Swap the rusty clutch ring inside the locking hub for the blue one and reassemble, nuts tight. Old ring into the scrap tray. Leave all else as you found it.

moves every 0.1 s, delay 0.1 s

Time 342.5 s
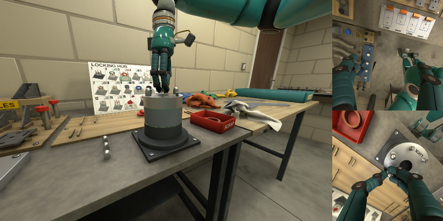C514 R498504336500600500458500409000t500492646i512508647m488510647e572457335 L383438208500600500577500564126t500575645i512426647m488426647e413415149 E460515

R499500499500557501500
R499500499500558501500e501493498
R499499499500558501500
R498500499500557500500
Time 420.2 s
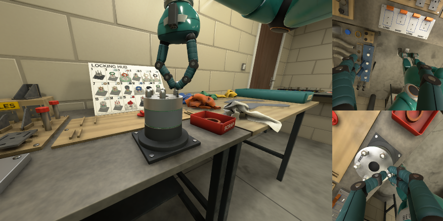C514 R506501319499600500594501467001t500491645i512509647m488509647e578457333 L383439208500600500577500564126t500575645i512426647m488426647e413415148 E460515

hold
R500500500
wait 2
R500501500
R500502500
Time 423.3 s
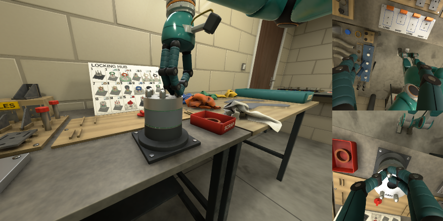C514 R507505320500600500425500433001t500490645i512508646m488508646e580454331 L383439208500600500577500564126t500575645i512426647m488426647e413415148 E460515

R500500499500557500500
R500500499500557501500e501495499
R499500499500557501500
R499500499500557500500
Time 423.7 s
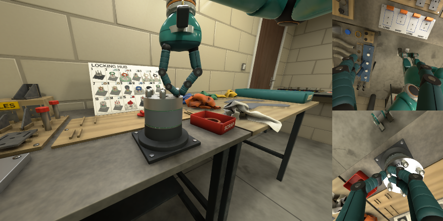C514 R507505319500600500401500513001t500490645i512508646m488508646e580453331 L383439208500600500577500564126t500575645i512426647m488426647e413415148 E460515

R499501499500557500500
R498501499500557500500
R498500499500557501500e500496500
R498500500500557501500
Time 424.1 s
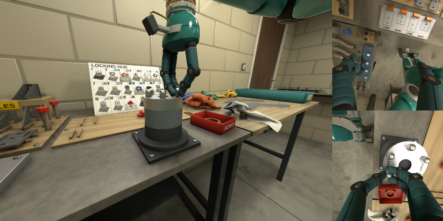C514 R507505318500600500446500584000t500490645i512508646m488508646e580453331 L383439208500600500577500564126t500575645i512426647m488426647e413415148 E460515

R498500500500557500500
R498500501500557500500
R498500501500557500500e500495499 Le500501500
R499500501500553500500
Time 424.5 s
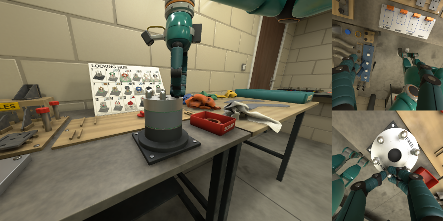C514 R506506318500600500528500596000t500490645i512508646m488508646e579452331 L383440208500600500577500564126t500575645i512426647m488426647e413415148 E460515

R499500501500533500500
R500500501500512500500
hold
R500500500
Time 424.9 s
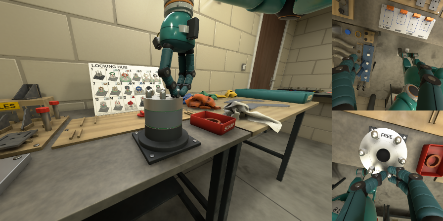C514 R506505319500600500572500570000t500490645i512508646m488508646e579450331 L383439208500600500577500564126t500575645i512426647m488426647e413415148 E460515

R500500500500500500500t500508497i500495498m500495498
R500499500500501500500t500503499i500498499m500498499
Rt500499500i500501500m500501500
R500499501t500498500i500502500m500502500
R500499501500495500500t500497500i500503500m500503500
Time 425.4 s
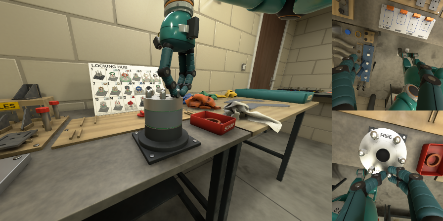C514 R506505318500600500573500569002t500489646i512509647m488509646e579450331 L383439208500600500577500564126t500575645i512426647m488426647e413415148 E460515

R501499500500475500500t500496500i500504500m500504500
R501499499500454500500t500494500i500507500m500507500
R501500500500444500500t500496500m500507500
R501500500500443500500i500504500m500504500
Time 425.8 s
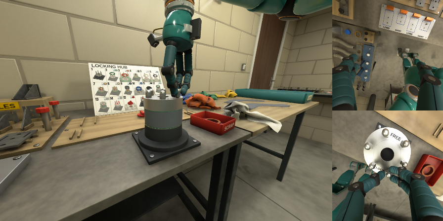C514 R506505319500600500543500590011t500485646i512513646m488513646e579451331 L383439208500600500577500564126t500575645i512426647m488426647e413415148 E460515

R501500500500443500500e501501499
R501500500500442500500
R501500501500442500500
R501500501500442499500
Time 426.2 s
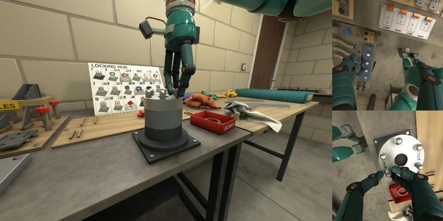C514 R507505319500600500459500591017t500483646i512516647m488517646e580452331 L383439208500600500577500564126t500575645i512426647m488426647e413415148 E460515

R500500501500443499500e499500501
R500500501500443500500
R500500501500442500500
R500501501500442500500
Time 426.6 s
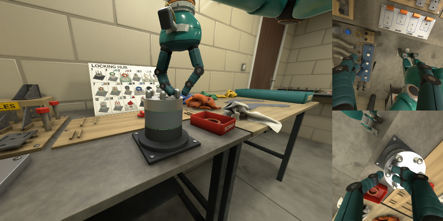C514 R507505319500600500404500527017t500483646i512517647m488517646e580453331 L383440208500600500577500564126t500575645i512426647m488426647e413415148 E460515

R500500501500443500500
R500500501500443500500
R500500501500442500500
R499500500500442500500e499501501
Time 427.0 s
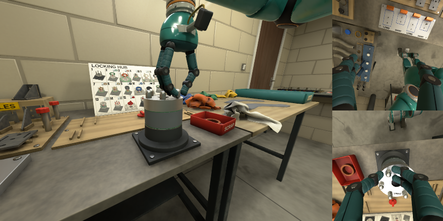C514 R507505319500600500417500444017t500483646i512517647m488517646e580455331 L383440208500600500577500564126t500575645i512426647m488426647e413415148 E460515

R499500500500442500500
R499500500501442500500
R499499500501443500500
R499501500500443499500
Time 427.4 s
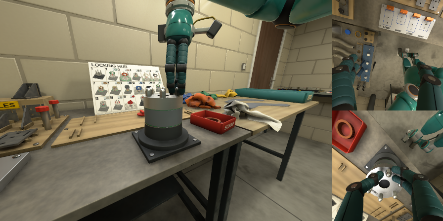C514 R506504320500600500490500400017t500483646i512517647m488517646e579455332 L383439208500600500577500564126t500575645i512426647m488426647e413415148 E460515

R499500500500442500500e499503501
R499500500500442500500
R499500499500443500500
R499501499500447500500t500505500i500496500m500497500e497504501
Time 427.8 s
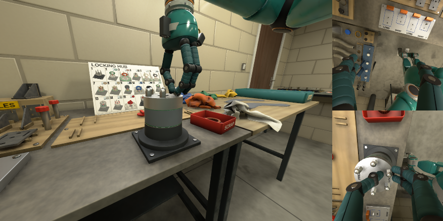C514 R506504320500600500570500429017t500483646i512517647m488517646e578457333 L383439208500600500577500564126t500575645i512426647m488426647e413415148 E460515

R499500500500467500500t500506500i500495500m500496500
R500500500500488500500
Rt500506500i500495500m500496500
Rt500506500i500495500m500496500
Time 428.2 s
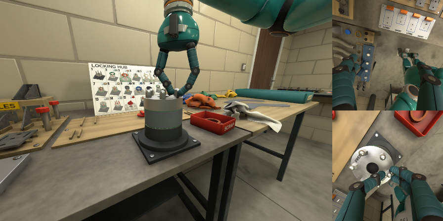C514 R506505319500600500596500472009t500488646i512513647m488514646e578459333 L383439208500600500577500564126t500575645i512426647m488426647e413415148 E460515

Rt500501500i500495500m500496501
Ri500494500m500496500
Rt500504498i500498499m500500499
Rt500509497i500497498m500498498
Rt500513495i500495497m500495498
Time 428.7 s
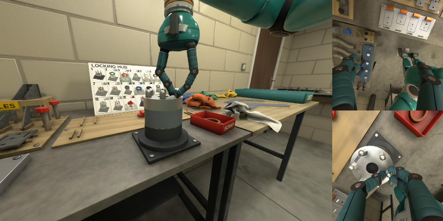C514 R506505319500600500596500472003t500489646i512509647m488511647e578459333 L383439208500600500577500564126t500575645i512426647m488426647e413415148 E460515

R500500500500504500500t500513494i500493496m500493497
R501500500500524500500t500512495i500492497
R501500501500546500500
R502500501500556500500e503493498
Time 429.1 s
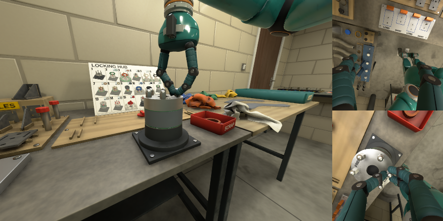C514 R506505320500600500586500450001t500491646i512508646m488510646e578459333 L383439208500600500577500564126t500575645i512426647m488426647e413415148 E460515

R502500500500558500500
R502500499500557500500
R502500499500557500500
R501500499499557500500
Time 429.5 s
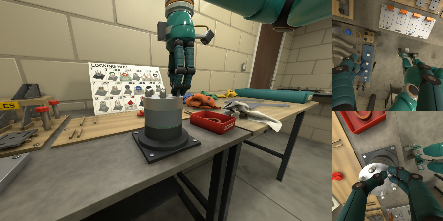C515 R506505320500600501517501401001t500491646i512508646m488510646e579456332 L383439208500600500577500564126t500575645i512426647m488426647e413415148 E460515

R501500499499558500500
R501500498500558500500e502492498
R500500498500557501500
R500500498500557501500
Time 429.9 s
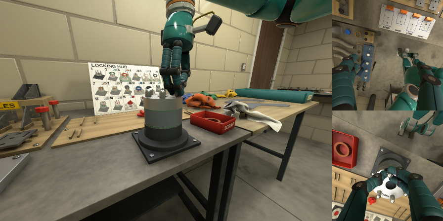C514 R507505320500600500435500424001t500491646i512508646m488510646e580455331 L383439208500600500577500564126t500575645i512426647m488426647e413415148 E460515

R500500498500558500500
R499500498500558500500
R498500499500558501500
R498500499500557501500
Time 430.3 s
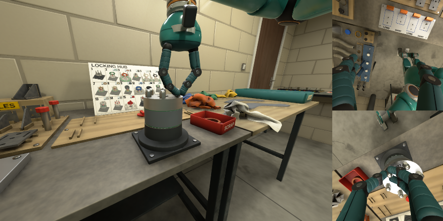C514 R507505319501600500400501500001t500491646i512508646m488510646e580453331 L383439208500600500577500564126t500575645i512426647m488426647e413415148 E460515

R498500499500557500500
R498500500500558500500e499495500
R498500500500558501500
R498500500501558501500
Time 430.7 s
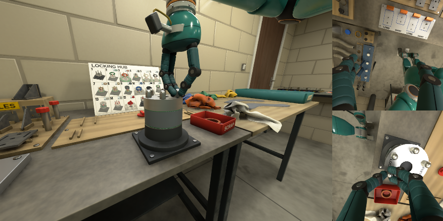C514 R507505318500600500436501577001t500491646i512508647m488510646e580453331 L383439208500600500577500564126t500575645i512426647m488426647e413415148 E460515

R498500501500558500500
R498500501500558500500
R498500502500558500500
R499500502500557500500e500495499 Le500501500
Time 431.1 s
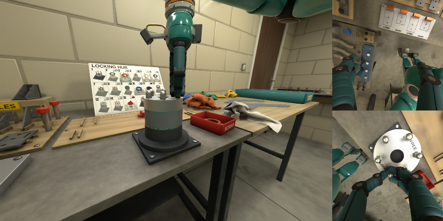C514 R506505318500600500518500598000t500491646i512508647m488510646e579452331 L383440208500600500577500564126t500575645i512426647m488426647e413415148 E460515

R499500502500553500500
R500500502501534500500
hold
R501500501500502500500
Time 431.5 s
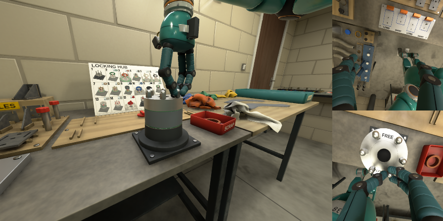C514 R506505318500600500572500570000t500491646i512508647m488510646e579450331 L383439208500600500577500564126t500575645i512426647m488426647e413415148 E460515

hold
Rt500508496i500495497m500496498
R501500501500500500500t500503499i500498500m500498500
R501500501500501500500t500499500i500501500m500501500
R501500501500500500500t500498500i500502500m500502500
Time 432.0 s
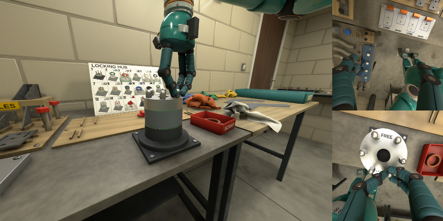C514 R506505318500600500573500569001t500491646i512508646m488510646e579450331 L383439208500600500577500564126t500575645i512426647m488426647e413415148 E460515

R501500501500494500500t500497500i500504500m500504500
R501499500500474500500t500496500i500505500m500505500
R501499500500454500500t500492499i500508500m500508500
R501499500500445500500t500494499i500505500m500505500
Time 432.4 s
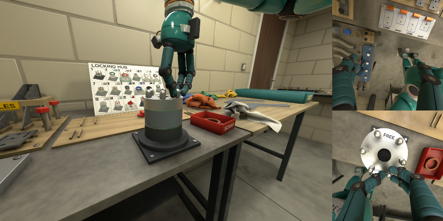C514 R506505319500600500560500580008t500487646i512512647m488514646e580451330 L383439208500600500577500564126t500575645i512426647m488426647e413415148 E460515

R501499500500443500500t500497499m500501500
R501500500500442499500m500499501e500501501
R501500500501442500500
R501500500500442500500
